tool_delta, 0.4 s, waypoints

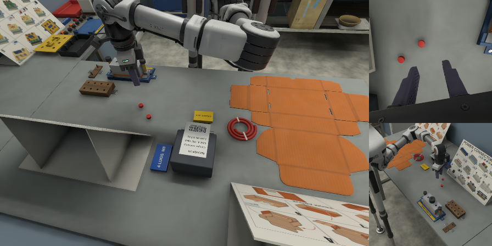R -197 395 492, -1 100 0, -15 -1 99, 38. Base. Camera 524, -6 81 59, 100 7 0

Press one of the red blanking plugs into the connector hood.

R476427526501500484500 B500500500
